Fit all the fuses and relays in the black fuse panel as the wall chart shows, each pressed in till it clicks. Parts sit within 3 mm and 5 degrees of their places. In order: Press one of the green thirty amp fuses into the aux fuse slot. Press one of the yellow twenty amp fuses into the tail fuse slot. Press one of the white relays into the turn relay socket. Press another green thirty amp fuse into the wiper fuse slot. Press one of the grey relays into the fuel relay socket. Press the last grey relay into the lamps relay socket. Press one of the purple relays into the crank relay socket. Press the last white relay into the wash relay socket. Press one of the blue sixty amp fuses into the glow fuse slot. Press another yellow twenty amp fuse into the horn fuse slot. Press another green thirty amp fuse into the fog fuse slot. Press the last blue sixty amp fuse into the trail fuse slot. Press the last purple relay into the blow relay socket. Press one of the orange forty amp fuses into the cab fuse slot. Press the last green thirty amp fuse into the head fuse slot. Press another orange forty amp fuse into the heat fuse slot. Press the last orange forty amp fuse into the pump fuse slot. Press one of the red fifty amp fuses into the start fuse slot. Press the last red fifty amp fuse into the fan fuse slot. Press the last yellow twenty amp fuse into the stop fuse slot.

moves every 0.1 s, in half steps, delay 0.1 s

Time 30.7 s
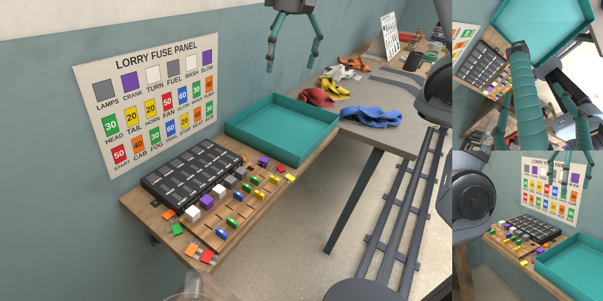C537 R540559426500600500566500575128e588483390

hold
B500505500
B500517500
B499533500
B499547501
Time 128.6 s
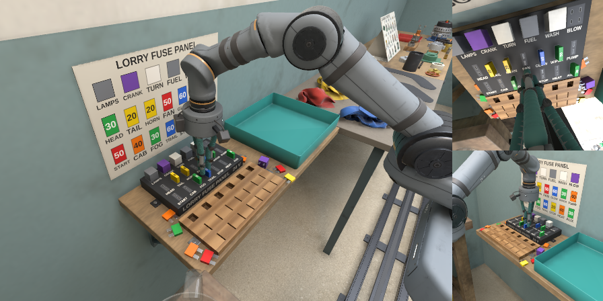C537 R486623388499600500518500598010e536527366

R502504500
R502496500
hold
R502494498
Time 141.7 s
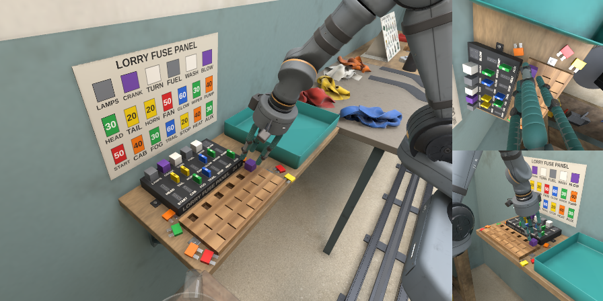C537 R522618399476595519592516536042e574503367

hold
hold
R500504502500502500500
R502508502500506500500
R502518502
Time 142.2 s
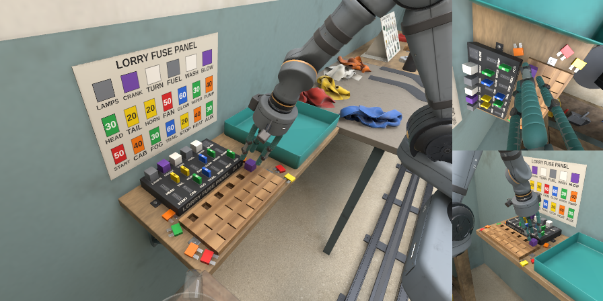C537 R522618399476595520592516535041e573503367

R500526500
R500532500
R500530500500500500483
R500518500
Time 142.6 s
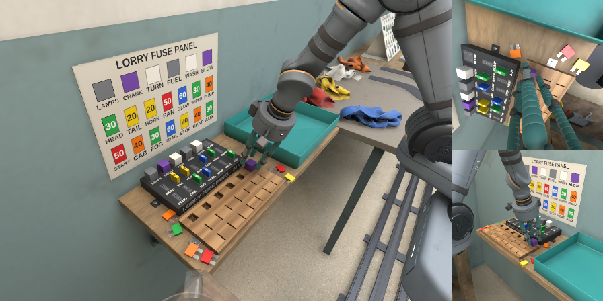C537 R522624399477595520593516534041e568506369

R500506502
hold
R500502500
hold
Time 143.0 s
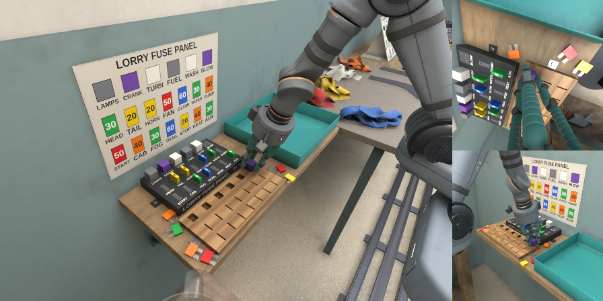C537 R522626399477595520593516534033e567506369

hold
R500484502
R498464502
R486442512
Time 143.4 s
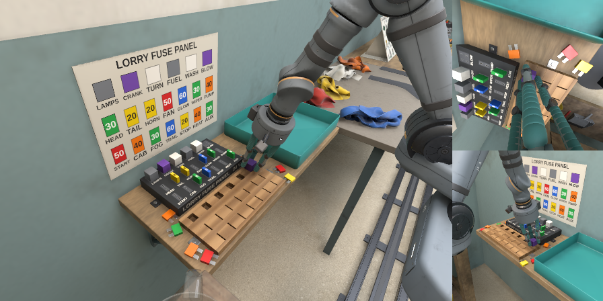C537 R522625399477595520593516534033e568505369

R465430525
R437448539498498500500
R417474554500498500500
R408492564
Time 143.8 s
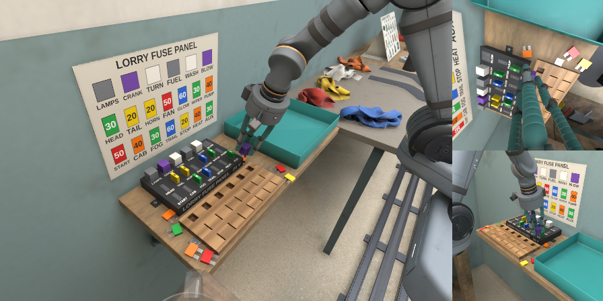C537 R515612404477595519593516534033e571504368

R408498566502498502500
R410500563
R416504560503498504500
R434518548
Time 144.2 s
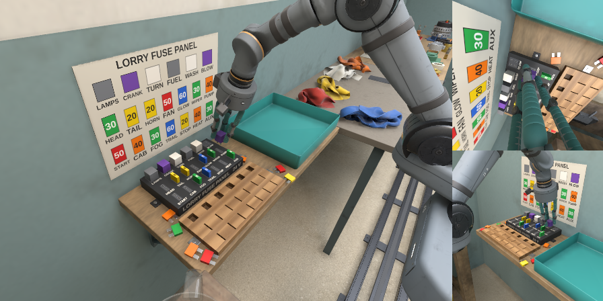C537 R496611418477596518592515535033e557515376

R456530532504498501500
R478530517
R493522507
R500512502
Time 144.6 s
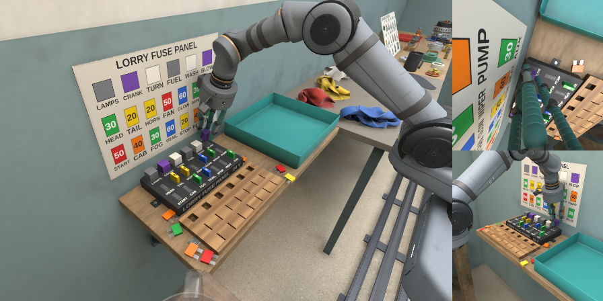C537 R485617425477595519592515536033e549525380

R502506500
hold
hold
R502502500
R502504500
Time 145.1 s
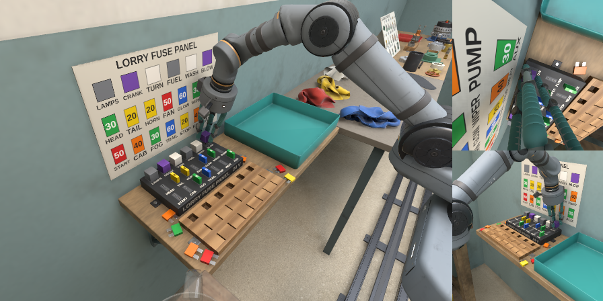C537 R485618425476595520592515536033e549526381

R502508500
R502510500
R500512500
R500514500
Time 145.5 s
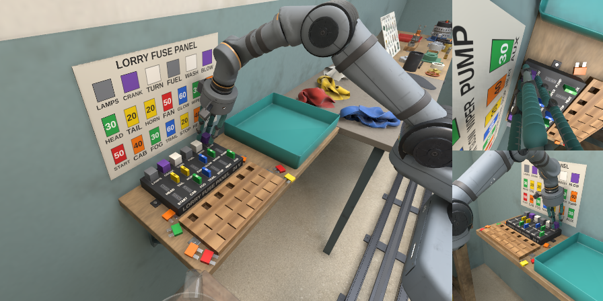C537 R486619425476595520592516536033e549526381

R500514500
hold
hold
hold
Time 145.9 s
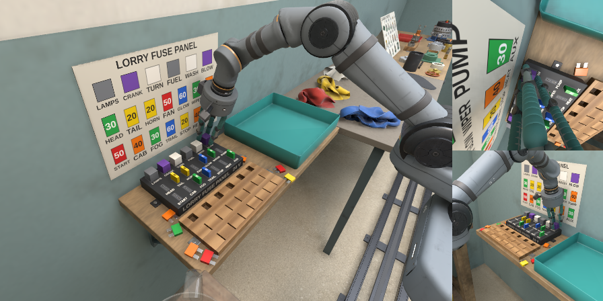C537 R486620425476595520592516536033e548526381

R500518500500500500500
R498528500500500502500
R498536502
R496544503
R496546503
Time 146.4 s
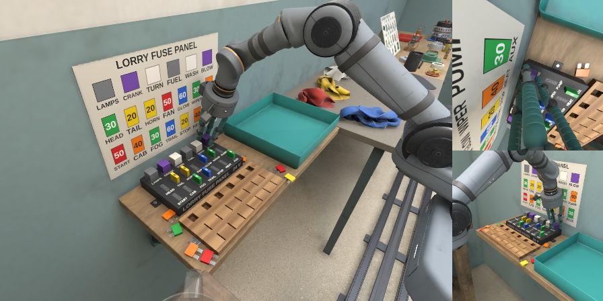C537 R486621425474594521591517537033e548527381

hold
R498528502
R498514502
R500504500497502496500
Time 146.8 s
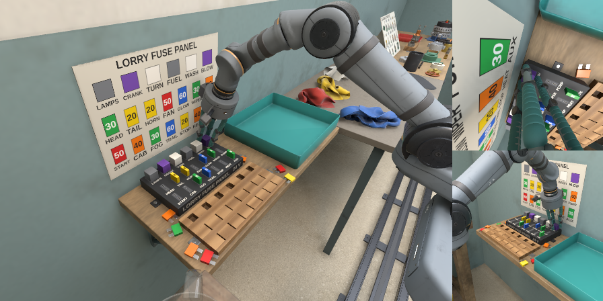C537 R486622425474594521591517537033e548527381

R502494500
R502492498497500496500
R502492498498500498500
hold
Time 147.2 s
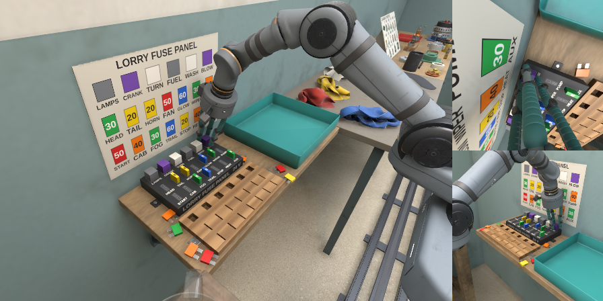C537 R485622425476595520592516536032e548526381

hold
R502496500500500500510
R502500500500500500503
hold
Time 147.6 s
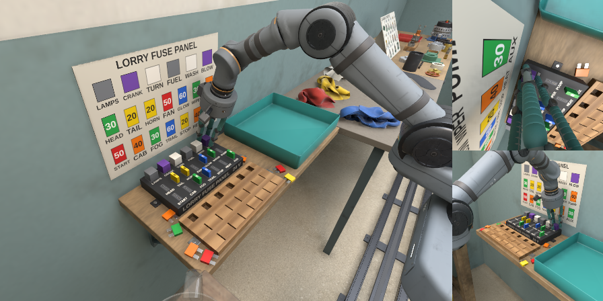C537 R486622425476595520592515536034e548527381

hold
hold
hold
hold
R500484500
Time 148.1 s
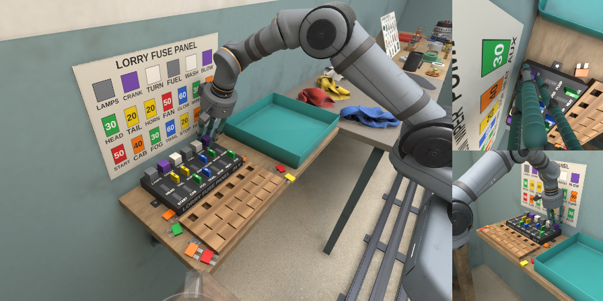C537 R486622425476595520592515536036e548527381

R500470500
R500470500
R504482497500496498464
R513492494501484494500
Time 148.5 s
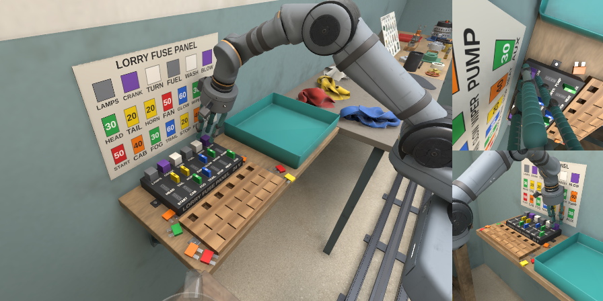C537 R486617425476595520592516536036e549525380

R523498493503472490500
R537500489504456485500
R544500486503442481500
R546500485501436480500
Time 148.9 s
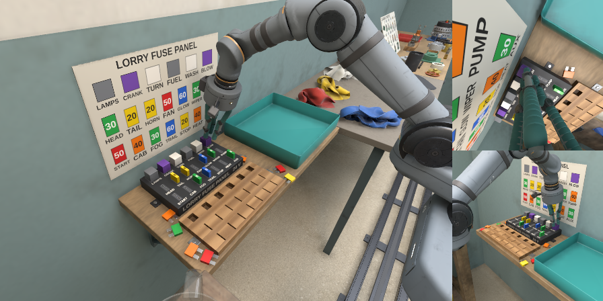C537 R492616423480597516580506559009e552522381

R546500485501434480500
R544502486499432480500
R546502483499432482500
R546504485498434484500
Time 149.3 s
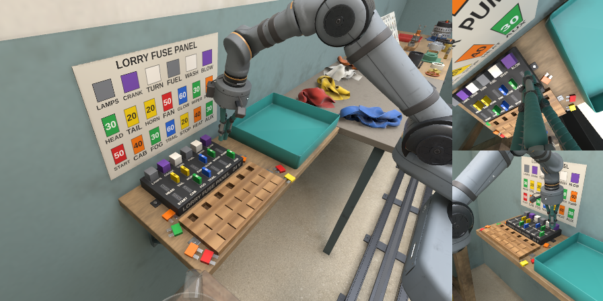C537 R500616420487599510548497588002e555521382

R546506485496434484500
R546520485494436485500
R542536486494440487500
R533550489495454491500
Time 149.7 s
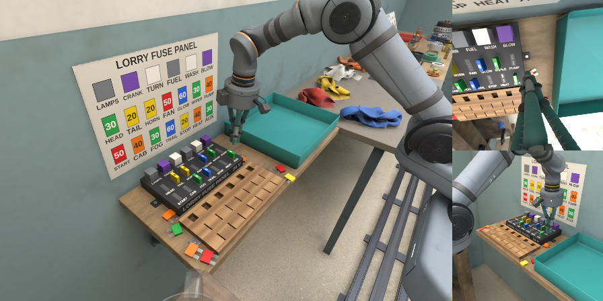C537 R510618416496600503500497600001e558520383

R521554493497472494500
R512546496500488498500
R502528500500496500500
R500512500
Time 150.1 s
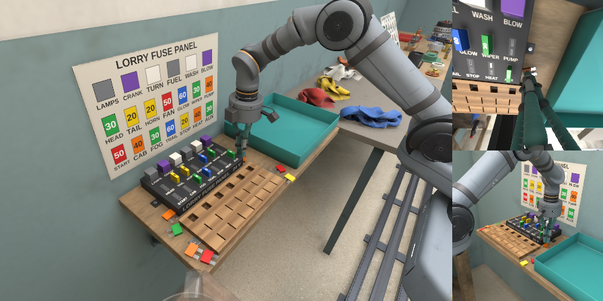C537 R516630415500600500476500597001e556525386

hold
hold
R500500500
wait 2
R500506500
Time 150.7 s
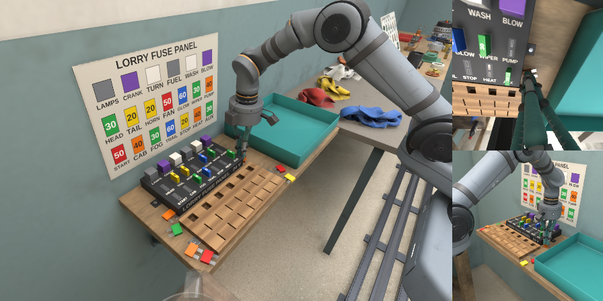C537 R516630415500600500476500597001e556525386

R502512500
R502512500
R500508500500498500500
R505508503500484500500
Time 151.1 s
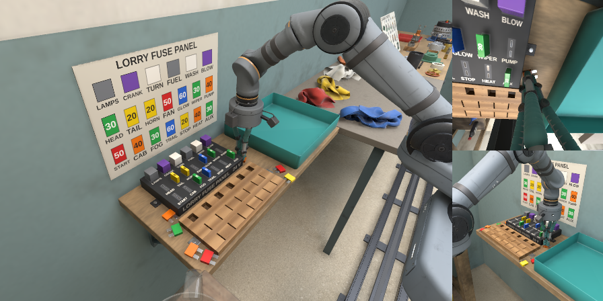C537 R516632415500600500476500597001e556526386

R507508509500470500500
R512508514500456500500
R515508518500446498500
R515508520500444498500
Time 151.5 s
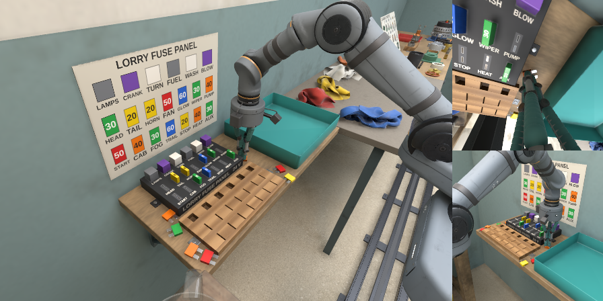C537 R518632417500600500448500585001e557526387

R515508520500446500500
R515508518500452500500e514510514
R512508514500460498500
R508508511500476498500
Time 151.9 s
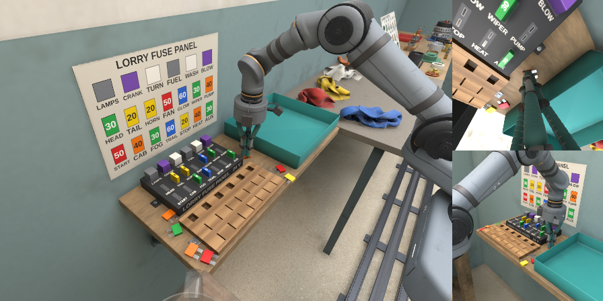C537 R520632420500600500424500564001e559527389

hold
hold
R502494502500500500500
R502480502500502500538
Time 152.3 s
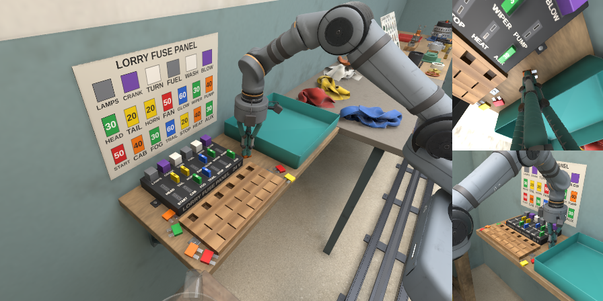C537 R520632420501600500419500559001e560527390

R502478498500510500500
R501486494500520500500
R503496490500540500500
R504500487500554500500
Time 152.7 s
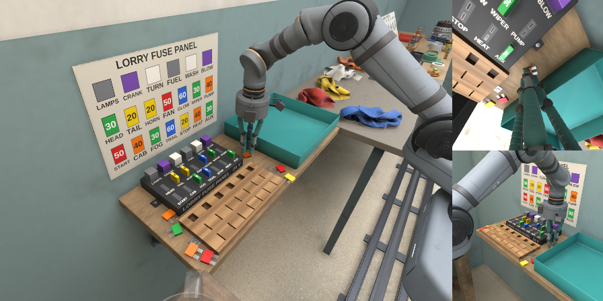C537 R521628420500600500426500568019e561525389

R504500487500554500500
R504500487500548500500
R503500493500530500500
R502500498500514500500
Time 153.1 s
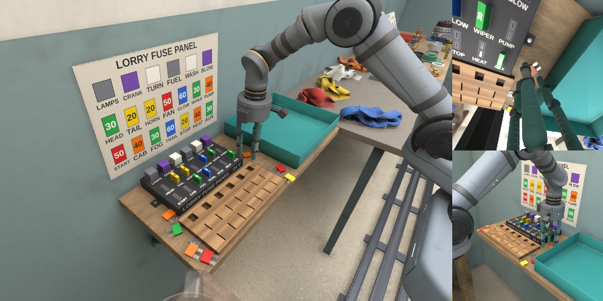C537 R522628417500600500458500591044e562523387

R502504500
R500508500
R500506500
R500504500
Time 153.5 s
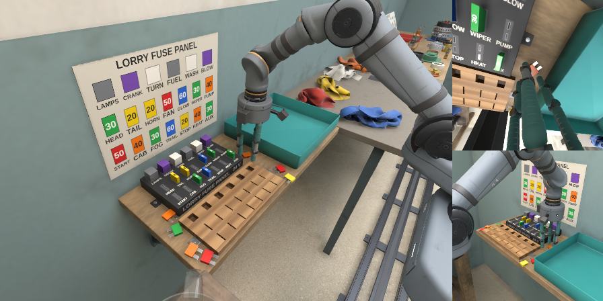C537 R522629417500600500460500592044e561523387

hold
hold
hold
R500512500498502500500
R502522500498502500490
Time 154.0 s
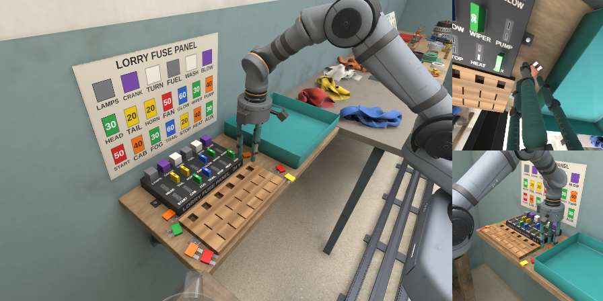C537 R522630417500600500460500592044e561524388

R500520500
R500508500
R500502500
hold
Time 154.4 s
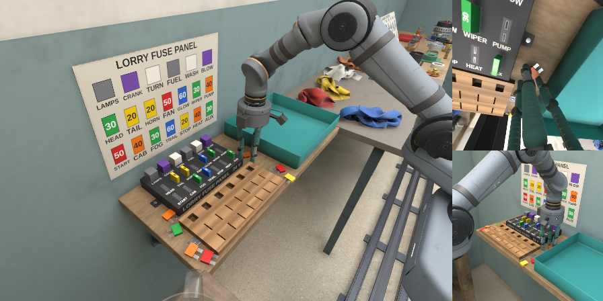C537 R522633417500600499461501592035e561525388

hold
hold
hold
R500484500
R498464498
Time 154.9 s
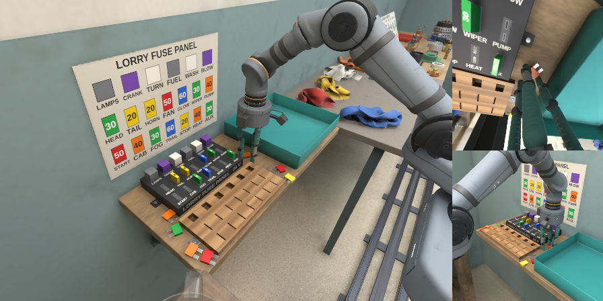C537 R522633417500600499461501592035e561525388

R491438491498504500500
R481422477494510503500
R461424455491520507500
R444438435485528508500
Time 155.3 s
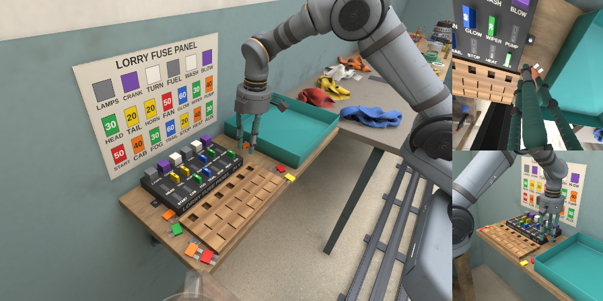C537 R519619413498600497465502594035e563519385

R433464425479536509500
R428488421477540511500
R430500419475540510500
R430500419475540510500
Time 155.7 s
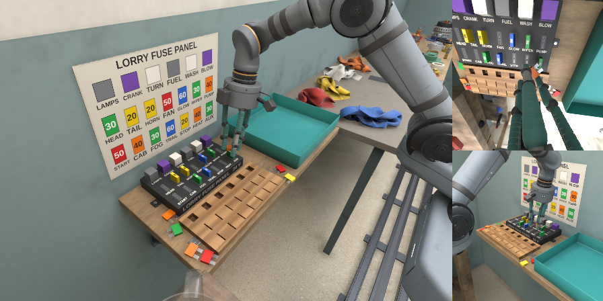C537 R505612397488598485491514599035e560517380

R428502419473540508500
R428502419471538508500
R428502419471538506500
R428500421470538504500
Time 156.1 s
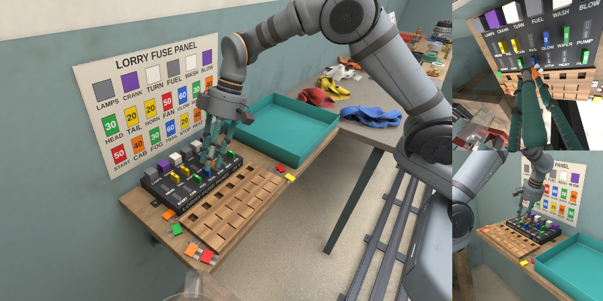C537 R487612378475592469521537591035e553519376

R428500419468536503500
R428504421468536503500
R431508423470534500500e471528484
R435514426472528500500
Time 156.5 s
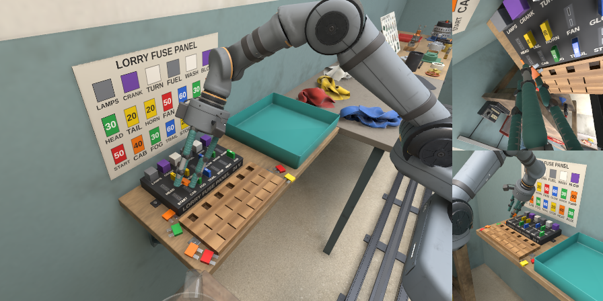C537 R471613361464583457543556571035e545524372

R450528445478520501500
R467542464486514500500
R486538484
R495526497
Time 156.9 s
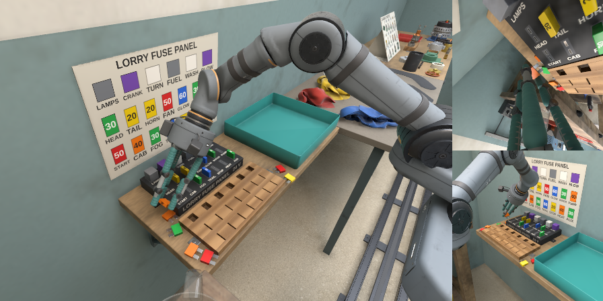C537 R463620352460578452550563559035e540531370

R500512502
R500506502
hold
hold
